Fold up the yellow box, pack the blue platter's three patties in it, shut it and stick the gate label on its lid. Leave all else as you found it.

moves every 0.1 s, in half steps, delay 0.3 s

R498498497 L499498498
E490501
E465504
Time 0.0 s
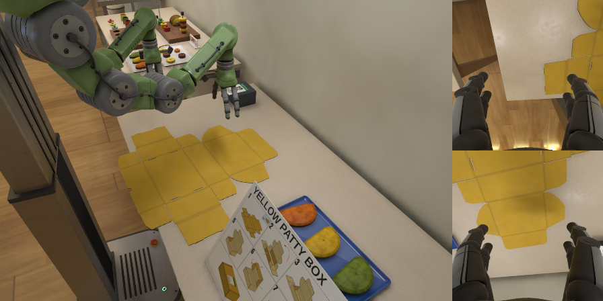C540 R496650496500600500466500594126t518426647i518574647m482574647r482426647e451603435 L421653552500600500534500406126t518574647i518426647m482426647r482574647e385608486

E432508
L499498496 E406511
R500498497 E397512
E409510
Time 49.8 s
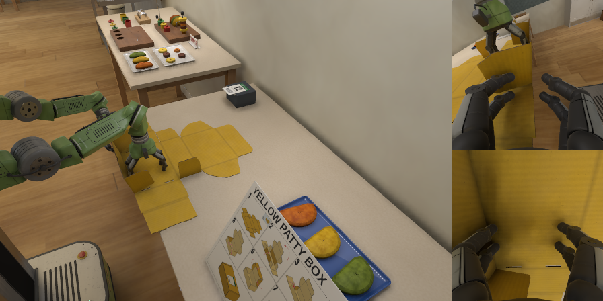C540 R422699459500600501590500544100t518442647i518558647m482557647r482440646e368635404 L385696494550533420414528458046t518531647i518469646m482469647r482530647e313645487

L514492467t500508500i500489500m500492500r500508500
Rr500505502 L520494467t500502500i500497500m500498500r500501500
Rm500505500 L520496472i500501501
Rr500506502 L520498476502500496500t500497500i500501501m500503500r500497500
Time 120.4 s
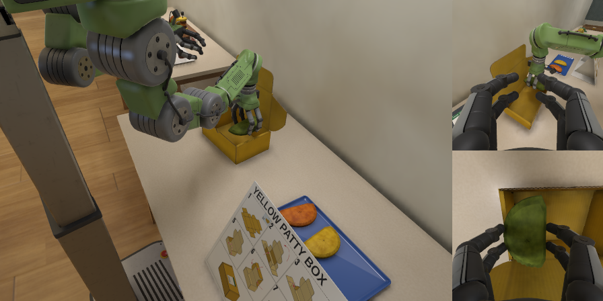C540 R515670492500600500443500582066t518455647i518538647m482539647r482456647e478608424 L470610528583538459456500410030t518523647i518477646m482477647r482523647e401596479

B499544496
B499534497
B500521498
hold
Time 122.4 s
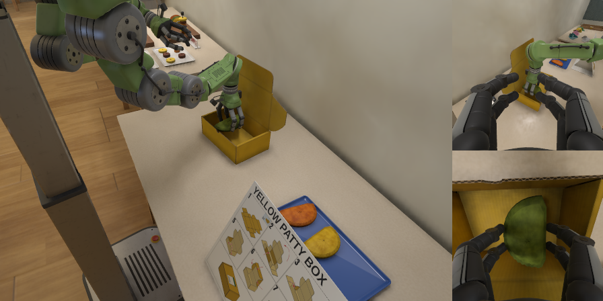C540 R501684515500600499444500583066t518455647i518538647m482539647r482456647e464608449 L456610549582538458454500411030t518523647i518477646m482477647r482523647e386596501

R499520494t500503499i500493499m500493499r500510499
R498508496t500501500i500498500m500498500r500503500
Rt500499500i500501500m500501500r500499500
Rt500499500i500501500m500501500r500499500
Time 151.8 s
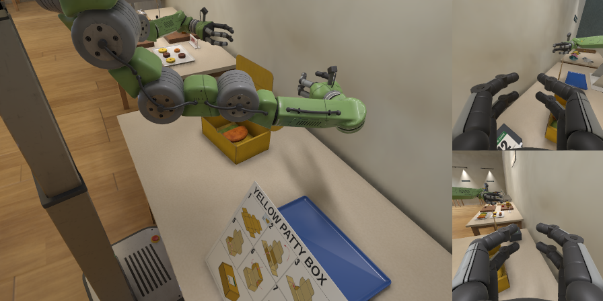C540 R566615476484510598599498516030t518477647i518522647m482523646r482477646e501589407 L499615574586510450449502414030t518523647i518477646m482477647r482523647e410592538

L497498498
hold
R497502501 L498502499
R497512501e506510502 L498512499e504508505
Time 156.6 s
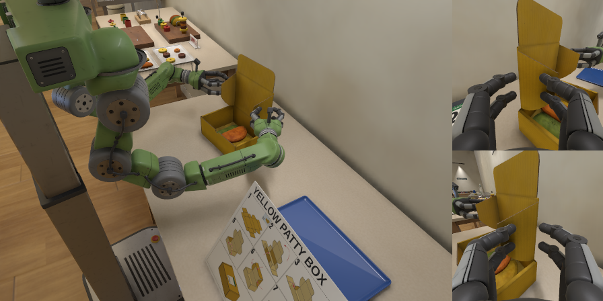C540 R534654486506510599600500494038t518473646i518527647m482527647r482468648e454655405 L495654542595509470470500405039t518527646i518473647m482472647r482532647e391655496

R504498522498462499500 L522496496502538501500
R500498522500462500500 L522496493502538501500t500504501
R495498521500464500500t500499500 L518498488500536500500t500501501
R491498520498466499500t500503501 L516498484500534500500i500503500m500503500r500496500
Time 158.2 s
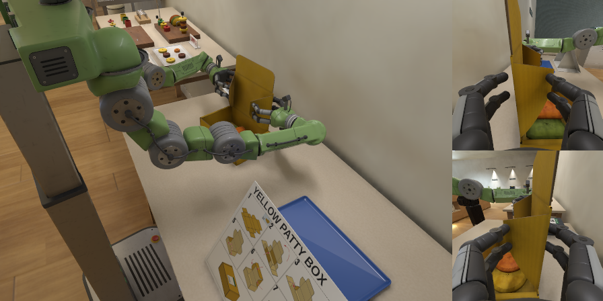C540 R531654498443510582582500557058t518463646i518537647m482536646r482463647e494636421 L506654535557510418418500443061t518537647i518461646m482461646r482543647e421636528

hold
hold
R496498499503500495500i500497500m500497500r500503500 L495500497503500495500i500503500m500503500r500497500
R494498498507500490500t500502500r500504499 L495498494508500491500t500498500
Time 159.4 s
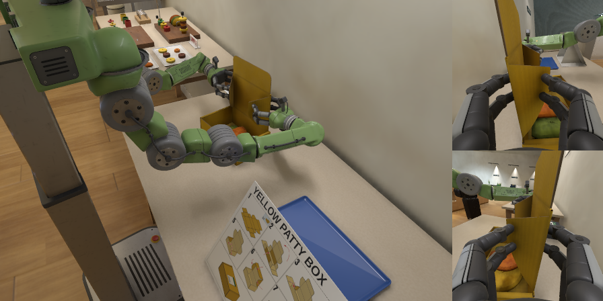C540 R530654497443510582580486558040t518472646i518528646m482526645r482473646e493638420 L504654533559510420419515443040t518528645i518473646m482475645r482528646e417640525

R487500491510500485500t500509498i500486496m500488497r500514496 L488500489509500484500t500495499i500508498m500505499r500492498
R482500488514500483500t500508498i500485496m500488497r500514496 L480500486512500482500t500495499m500504499
R479504485515500481500t500507498i500486496m500489497r500514496 L479502485514500480500i500507498m500504499r500492498
R479506485514500480500t500507498i500486495m500489496r500515495 L479506485514500480500t500495499i500508498m500505499r500492498
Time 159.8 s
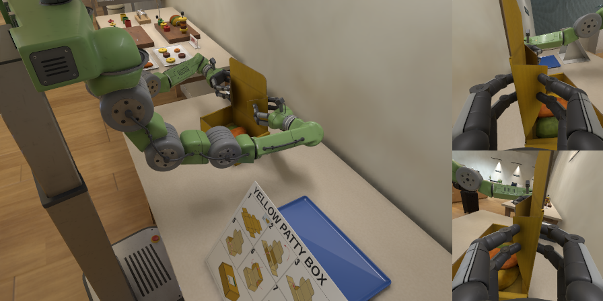C540 R529654497444510582578475557021t518482644i518519644m482515644r482482644e492639420 L503654532560510421422525443029t518523645i518478646m482480645r482523646e416642523

R480508486512500482500t500507498i500486495m500490496r500515495 L482508488512500482500t500495499i500509498m500506498r500491498
R484508489511498484500t500506498i500486495m500489496r500516494 L484506491511500484500t500494499i500510497m500507498r500491498
R487508491511498488500t500506498r500516493 L487506491509500487500t500494499i500512497m500509498r500490498
R490506490510500490500i500486494m500488495r500516493 L488506492508500488500t500493498i500513496m500510497r500489497
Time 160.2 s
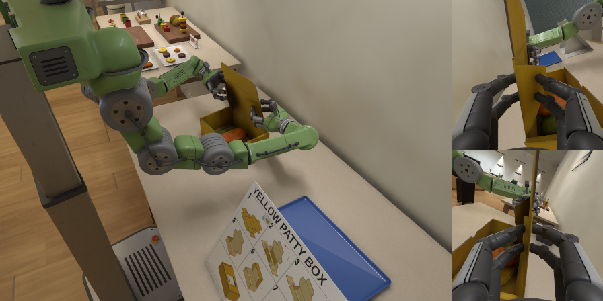C540 R525655494445510583574459554004t518490642i518511643m482507642r482488644e487644418 L499655529562509422426541446022t518519645i518481645m482484644r482519645e412646519

R491506492507500490500 L490506493507500490500t500493498i500513496m500510497r500487496
R493504493507500490500 L492506494506500492500t500494498i500513495m500510496r500487495
R497500493 L496512499507504493500t500495498i500513495m500510496r500488495
Rt500505498i500490496m500492496r500513495 L502518504508506496500t500498499i500509496m500507497r500492497
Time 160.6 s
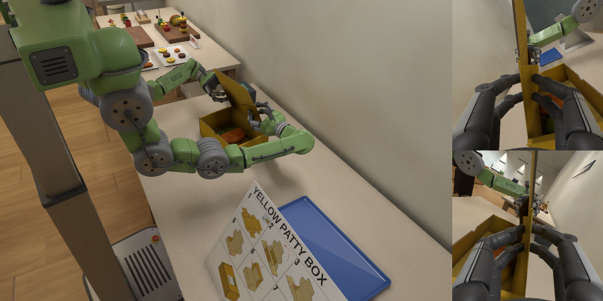C540 R522656492446509584570449551003t518490643i518510643m482507643r482488644e483646416 L497657528563508423431551449010t518512644i518487644m482489643r482513644e409649516

R503496495t500502499i500497498m500497498r500504498 L504526508507506497500t500501500i500502499m500502499r500498499
R506494492t500499500i500501500m500501500r500499500 L506528509507508497500i500499500m500499500r500501500
R516490477502504501500r500499500 L504528508508508498500t500503501i500499500m500498500r500502500
R527484458504508505500r500501500 L505524506508506498500t500501501r500501500
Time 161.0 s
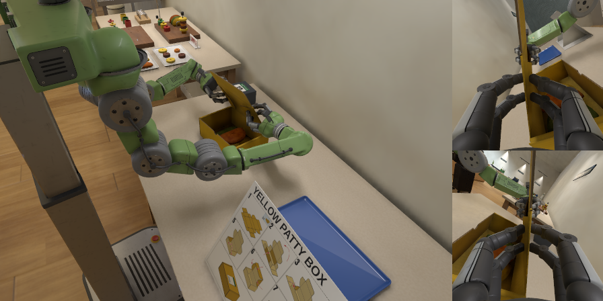C540 R522657492446509584568446550004t518490643i518510644m482507643r482488645e482647416 L497658528561509421432557454004t518508642i518489644m482492643r482510644e410649517

R536482440505512506500r500501500 L505522503508506498500t500502501i500503499
R542474435504512505500t500498500i500502500m500502500r500499499 L503522502508508498500t500503501i500502499m500498500r500501500
R547452464493510503500t500490501i500510501m500512502r500491500 L502522501t500511501i500495499m500489501r500509500
R548428501482508498500t500482502i500518502m500520503r500484501 L500522500t500506502i500500499m500491502r500506501
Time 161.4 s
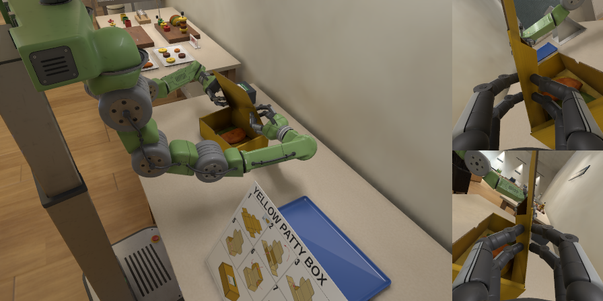C540 R526655486449506586571446546008t518488644i518512644m482508643r482485645e483647413 L499664530558511419431561460013t518511643i518482646m482488644r482514645e413647521

R546416522476506496500t500481502i500520502m500522503r500482502 L498520499t500510502i500495500m500487502r500511501
R542412527475506495500t500487502i500515502m500517502 L498516499t500511502i500492501m500488502r500515502
R538412533473506496500t500493501r500492501 Lt500511501i500492500m500491501r500516501
R531420540471508497500 L497512498501500498500i500494500r500518501
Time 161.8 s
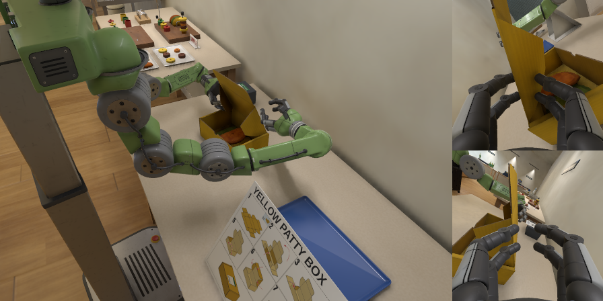C540 R536644481455512589574450544031t518476645i518523645m482521645r482476646e487643410 L499668531555513418431562464028t518519645i518475646m482480645r482521645e416646524

R508442556471506500500i500502500m500502500 Li500497500r500519501
R480462569474502502500 Lr500520501
R455482576482500502500 Li500501500r500521501
R440494577487498501500 Li500503500r500522501
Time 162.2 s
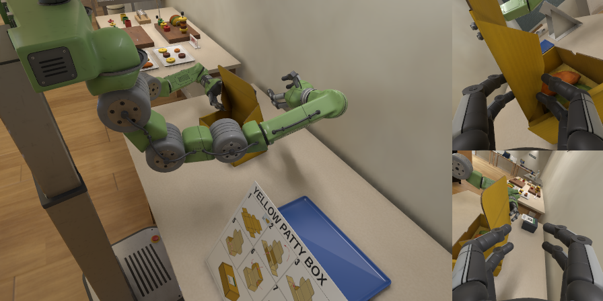C540 R544627488459531586575458551052t518466646i518534647m482534647r482466647e496629415 L499668531556514418431562464049t518530646i518465646m482470646r482524645e416645524

R435502577490496500500 Li500504500r500523501
R436502575492496502500 Li500505500r500524501
R435502574493496503500 Li500505500r500525501
R439500567494496501500 L492514497i500505500r500525500
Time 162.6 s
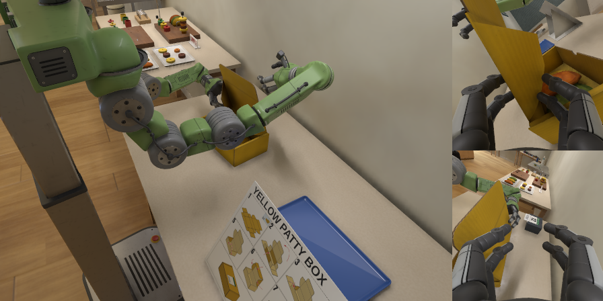C540 R534624504458541581575466557053t518466646i518535647m482534647r482466647e494625424 L500668531556514418431562464050t518530646i518465646m482470646r482525646e416646524

R461500543 Li500505500r500525500
Li500505499r500525499
Li500506499r500525499
Lr500526499
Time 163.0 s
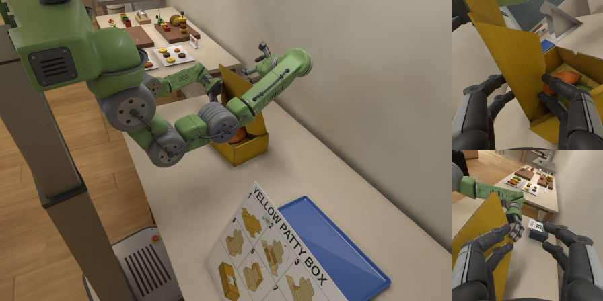C540 R521625519455545577574470561053t518466646i518535647m482534647r482466647e489626432 L500668531556514418431563464048t518530646i518466647m482470646r482528647e416645524

R495500497
R479510481500502500500 Lr500526499
R462522464499506502500
R449528458498506503500 Li500505500r500526499
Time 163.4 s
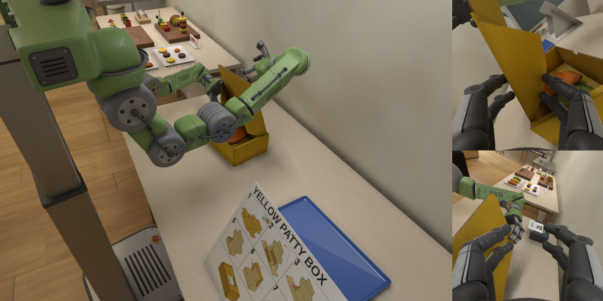C540 R521625519455545577574470560053t518466646i518535647m482534647r482466647e488626433 L500668531556514418431563464046t518530646i518468647m482470646r482529647e416645524

R445530460498502503500t500499500
R444532464498500503500 Li500499500
R446534465497500505500 Li500497500r500526498
R446534465495500504500r500498500
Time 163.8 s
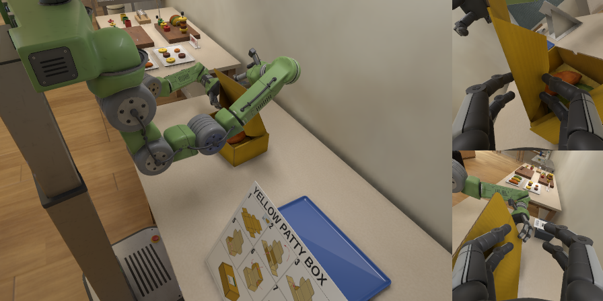C540 R513630512458545579576471558053t518466646i518535647m482534647r482466647e481633427 L500668531556514418431563464043t518530646i518472646m482470646r482530647e416645524

R446536465494500505500 Li500498500r500526498
R449540468492500512500r500496500 Lt500499500
R454548471490502515500r500495500
R458552473488502514500 Lt500496499r500527498
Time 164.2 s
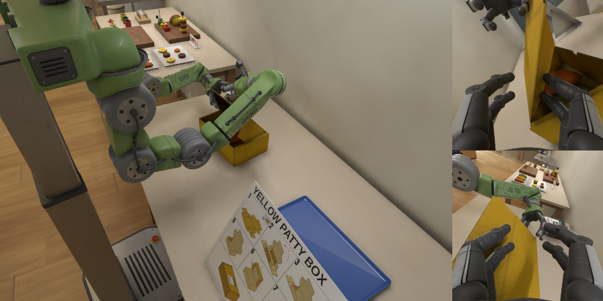C540 R503636505457546578577474558054t518465646i518535647m482534647r482468647e470640421 L500668531555514418431563464046t518532647i518470646m482470646r482530647e416645524

R461552476489498512500r500494500 Lt500494498i500505499m500505499r500503499
R470546484498492499500r500493500 L492516497497500501500t501486497i500513497m500513497r500489497
R478542493509488484500r500490500 Lt501478495i500521494m500521494r500480493
R488538497514488473500r500486502 Lt501476495i500520494m500520494r500480492
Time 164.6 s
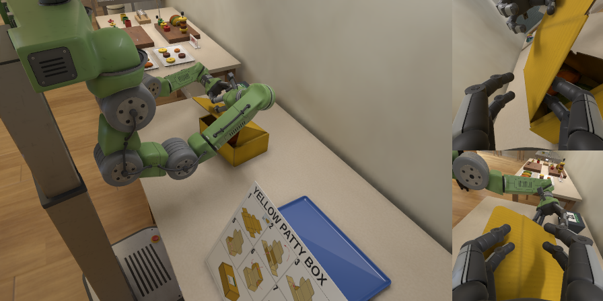C540 R492647498454548575580486558054t518465646i518535647m482534647r482469646e460645415 L500668531555514418431563465054t518539647i518470646m482470646r482529647e416645524

R493534500516488470500r500482503 L499508502t501482496i500509497m500509497r500486493
R498532503517488468500r500479504 Lt501490498i500497502m500496502r500495496
R501526506520488468500r500485502 L500502500496500492500t501498500i500493503r500502499
R502524504522490469500 L487498487504506483500t500503501i500498501m500499501r500504502
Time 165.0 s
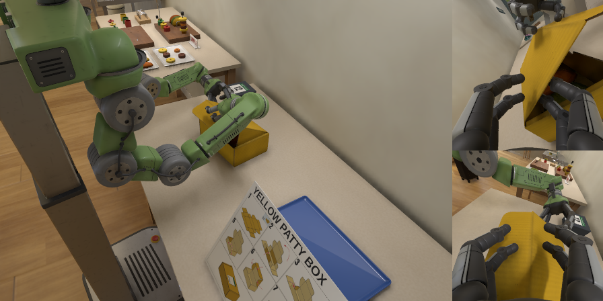C540 R488654496454548575573472562054t518465646i518535647m482534647r482473644e456649412 L498669530555517418429562466025t517530646i518490641m482490641r482517646e416646523

R502522501522490469500r500497500 L473494472512510472500t499503501i500504498m500504498
R500522500522490469500r500501500 L465492466515510467500t499504501i500504498m500504498
R499522497522492469500r500505500 L464490468515508467500t500502500i500503498m500503498
R498524496517494475500r500507500 L468490473515506467500t500502499i500500499m500501499r500502500
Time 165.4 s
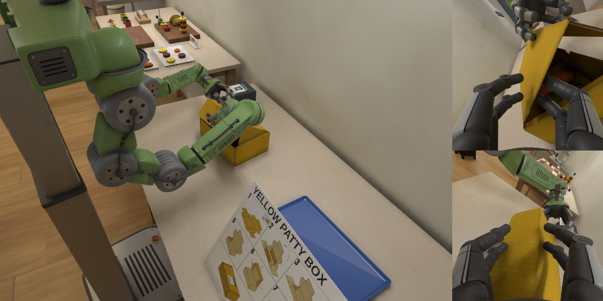C540 R488659497459547578559449562054t518465646i518535647m482535647r482455647e452653410 L497669529554516417433567469025t518527646i518486643m482486643r482515645e415646523

R498524496512496482500r500508500 L473492476516504470500t500504500i500497500m500497500r500504500
R497526498508498488500r500507500 L483494486511504481500t500510501i500483504m500484504r500515500
R495524497r500507500 L493498495503502492500t501511501i500477505m500477505r500522500
R497516498r500507499 Lt501507500i500479504m500478504r500523499
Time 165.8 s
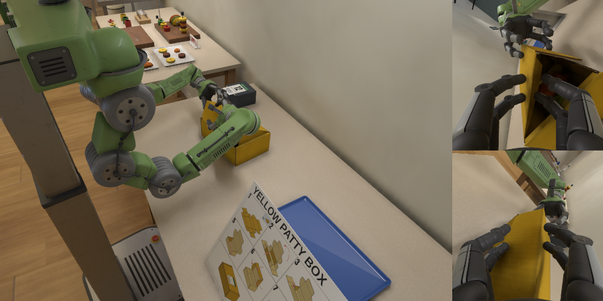C540 R488664497463544582545431557054t518465646i518535647m482535647r482458647e448657408 L490667523553514416449584482025t518530646i518490640m482490640r482519646e409651517

Rr500507499 L498504499t501501500i500486503m500486503r500522499
Rr500507499 Lt500498500m500492501r500521498
Rm500496500r500507499 Li500496501m500496501r500521498
Rm500495500r500508499 Lr500521498
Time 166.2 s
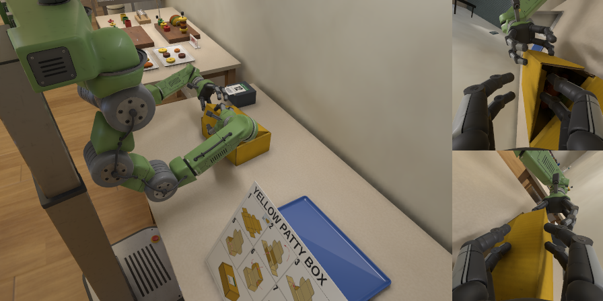C540 R487667496464543583542428556054t518465646i518535647m482538647r482462647e446659406 L489666522553514416455588486057t518540647i518468645m482468645r482531646e408652515

R502498501m500494500 Lr500522499
R503486502496500502500r500508499 L496514499r500522499
R508474503493500507500m500493500r500508499e519494511 L496518499r500523499
R513468506492500512500e528492516
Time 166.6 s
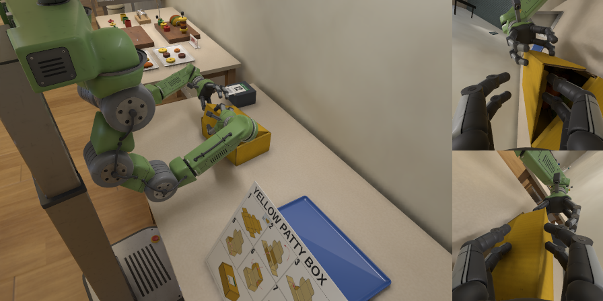C540 R487667496464543583542428556054t518465646i518535647m482538647r482463647e446659406 L489665522553514416455588486060t518539647i518463647m482463647r482533646e408652515

R518472510493500510500m500493499r500507499e531490519 Lr500524498
R519484511498500503500e523492513 Lr500525498
R515500510502500497500m500494499e511498505 Lr500526498
R510510507506498492500e500506500
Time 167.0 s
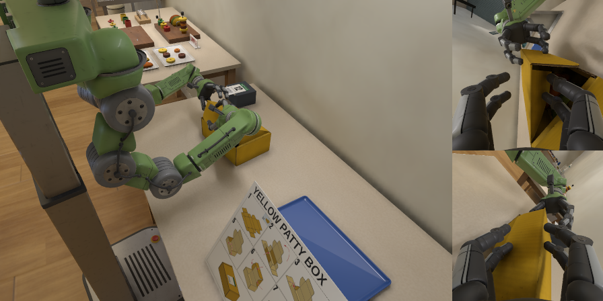C540 R489662497462545581546434559054t518465646i518535647m482536647r482465647e449658408 L489665522553514416455588486060t518539647i518463647m482463647r482534646e408652515

R505512503506498487500e497510498 Lr500527498e498504499
R502508501504498491500
Rm500497500 L494518501r500527497
R502502501501500498500r500504500 Lr500527497
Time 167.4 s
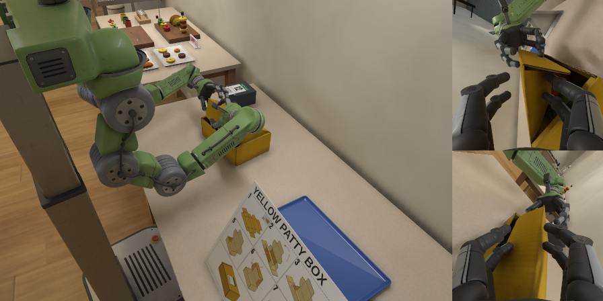C540 R491662498462544581544431558054t518465646i518535647m482533646r482466646e452657410 L489665522553514416455588486060t518539647i518463647m482463647r482535647e408652515

hold
Rm500498499r500503500 Lr500528496
Rr500502500
R499510502 Lr500528496
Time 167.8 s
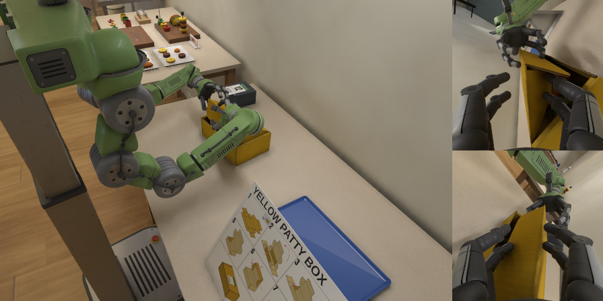C540 R491663498463544582542429557054t518465646i518535647m482534647r482467646e451658409 L489665522553514416455588486060t518539647i518463647m482463647r482536647e408652515

R496520499501500498500m500498500
R494528498r500501499 L494514501r500529496
R492528497 L493510503
R494518498m500498500r500500499 L492502504r500528495
L487496508
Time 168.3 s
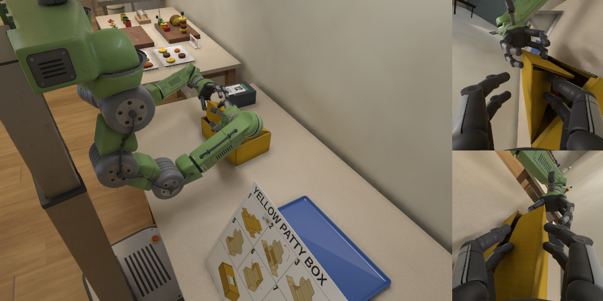C540 R490665498463543582541428556054t518465646i518535647m482534646r482467647e450659409 L489665522553514416455588486060t518539647i518463647m482463647r482536647e408652515

L477496526i500502500m500502500r500513498
R500502500r500500501 L464498546t500492499i500511498m500511498r500489499
R498500492497500508500 L453492565t500490499i500513498m500513498r500481499
R496496481495498518500m500497500 L452480569i500510498m500510498r500478499
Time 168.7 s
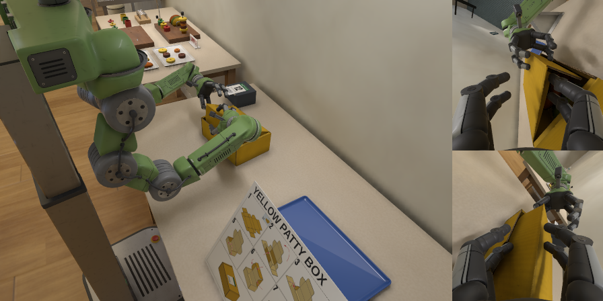C540 R490668497463543583541428556054t518465646i518535647m482536646r482466646e448660407 L488664523553514416455588486062t518541647i518463647m482463647r482546646e408652515

R495494472494498523500 L468484543t500504500i500491501m500491501r500499501
R495494472494498523500m500496500 L487492513
R496498481r500500499
Lr500503500
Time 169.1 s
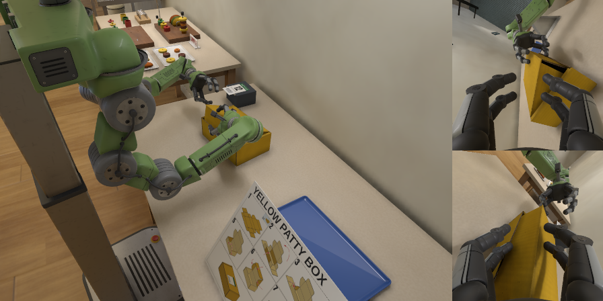C540 R489668495459542581547433558054t518465646i518535647m482536647r482465647e448659407 L479661537553513416454588485042t518532646i518474645m482474645r482530645e406647522

R498500496499500502500m500494499r500499500 Lm500499500
Rm500493499
hold
Rm500493499
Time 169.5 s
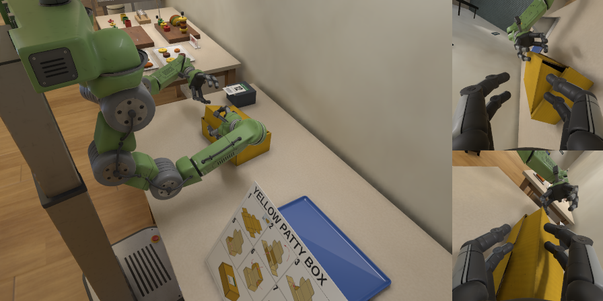C540 R489667492456540580552438559054t518465646i518535647m482537647r482466646e449658407 L479661537553513416454588485060t518538646i518462646m482462646r482538647e406646523

Rm500493499
Rm500492499 L498496496
hold
Rm500492499
hold
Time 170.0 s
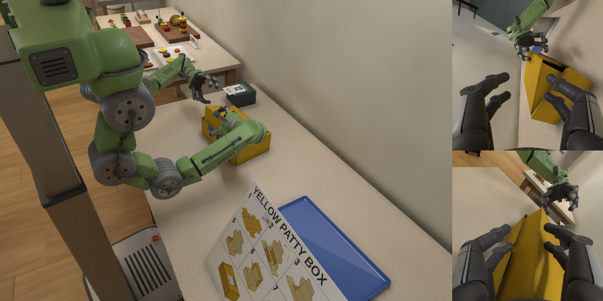C540 R489667492456540580552439560054t518465646i518535647m482537647r482465647e449658407 L479661537553513416454587485060t518538646i518462646m482462646r482538646e406646523

Rm500493499
hold
R495506497495502507500 L501502506503494499500t500495500i500506500m500506500r500494500
R489518495489504519500 L508510517508480498500t500489500i500511500m500511500r500489500
R488528492488504521500 L511516527511470498500t500488500i500512500m500512500r500488500
R491534492493500510500 L512518532513466499500i500508500m500507500r500493500
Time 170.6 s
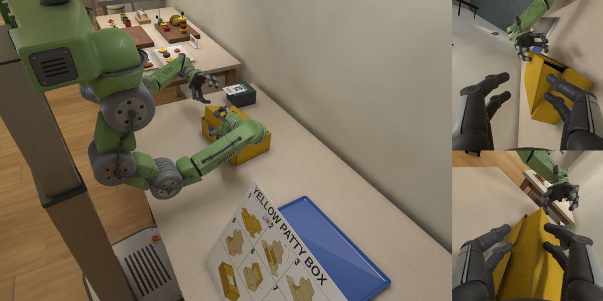C540 R489667492456540580552439560054t518465646i518535647m482534647r482465647e449658407 L479661537553513416454588485060t518538646i518462646m482462646r482538646e406646523

R493536493499496502500m500496499 L511516534514466497500i500507499m500507499r500493499
R496536495m500497499 L510518531514466497500i500502500m500501500r500498500
R498528496m500498500 L510518531513466499500t500498500i500503500m500503500r500497500
R498520496m500499500 L508518530513466499500t500492498i500511497m500511497r500489497
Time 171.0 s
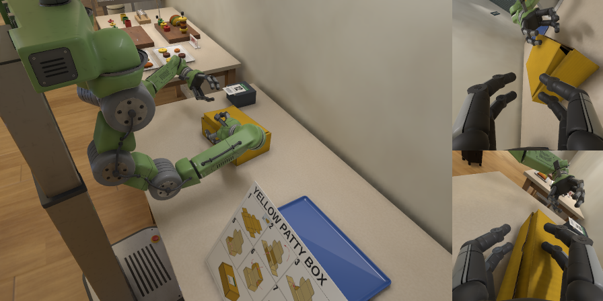C540 R487674491452541578559449563054t518465646i518535647m482532646r482465647e448659407 L482664544569519431458589483037t518526646i518473647m482473646r482527646e402651520

R498510499m500500501 L507516532514466497500t500499500i500501500m500501500r500499500
R498504499m500501500 L507516532512466496500t500494499i500509498m500509498r500491498
R498486499 L507516529511466498500t500502502i500496502m500496502r500504502
R498460499m500501500 L507518529513466499500t500502501
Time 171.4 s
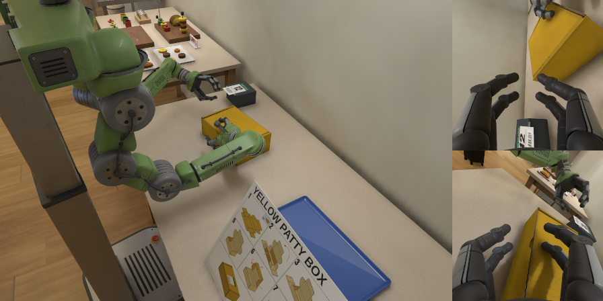C540 R486679490451540578558449563054t518465646i518535647m482532646r482465647e448660406 L484668550582524449463591482030t518523646i518478646m482477646r482522646e397656514

R509434504492502497500t500505500i500495500m500496500r500505500 L506518531514466497500
R528418509480508491500m500496500 L504518529512466496500
R542412517471512485500i500495500m500497500r500505500 L505518528511466498500
R545416523469514486500i500496499m500496499r500505499 L504518529513466499500
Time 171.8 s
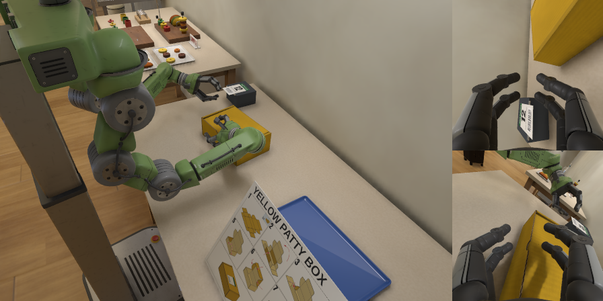C540 R486674491452541577558449563054t518465646i518535647m482533646r482465647e448659407 L486673559593526476469594483028t518522647i518479647m482478646r482521646e394660506

R543428529469514486500t500508498i500488497m500488497r500512497 L504518529513466499500
R541442536467514487500t500502500i500497500m500497500r500504500 L504518527512466496500
R539458542469516488500i500502501m500503501r500498501 L501518527512466496500
R537474549468518490500t500497501 L501520527513466499500
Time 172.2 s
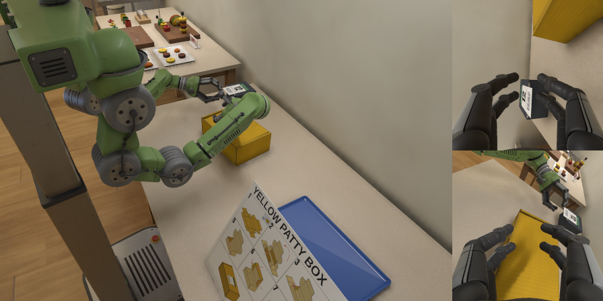C540 R495657495463561570559457568043t518470646i518529646m482528646r482471646e457651412 L487677567596526502474595485030t518523647i518478647m482477647r482523647e390664499

R535492548467520492500 L499520526513466499500
R535500541467520492500 L499518526512468496500
R537506528468518493500 L499514519509474497500
R538506512468516493500e524464546
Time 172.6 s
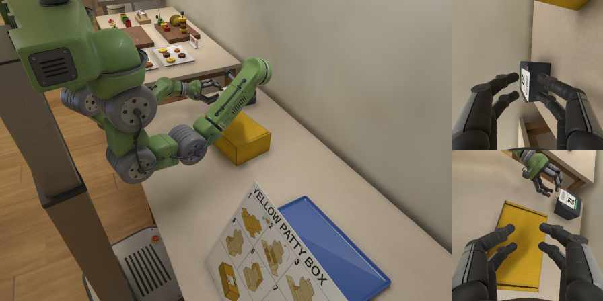C540 R504650504475578557565470570040t518472646i518528647m482528646r482472647e466640424 L488681574593524527479597488030t518523647i518478647m482477647r482523647e388666493

R538504497467516492500e522466542 L498500499
R541500487466516489500e518456534 Le502500501
R544498479466514489500e514444526 Le502504501
R544496472465514491500e513440523 Le502506501
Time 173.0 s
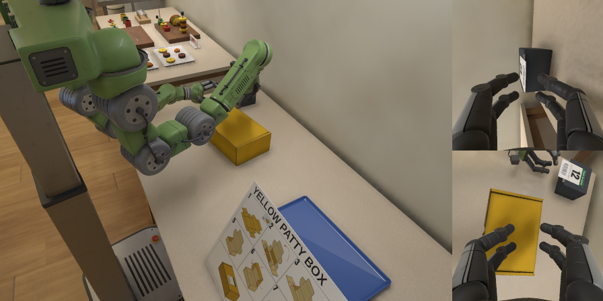C540 R513652509485591538572483567042t518471646i518529647m482529646r482471647e472631435 L488683578588521542481598491030t518523647i518478647m482477647r482523647e387667489

R544494467465514491500e514440522 Le502506501
R544494465466514489500e516450523
R533494469474510492500
R516496484
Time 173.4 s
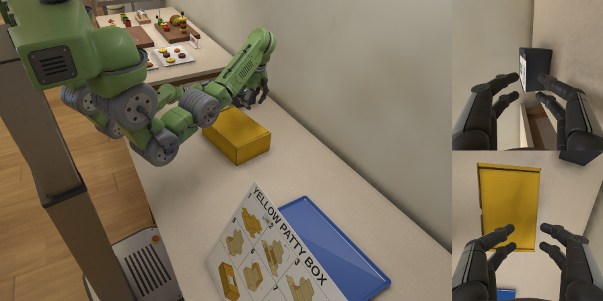C540 R522652504495599515578495562042t518471646i518529647m482529646r482471647e476620441 L487683578588520542482598491030t518523647i518478647m482477647r482523647e386667489

R502500494497502498500
hold
hold
L518500505
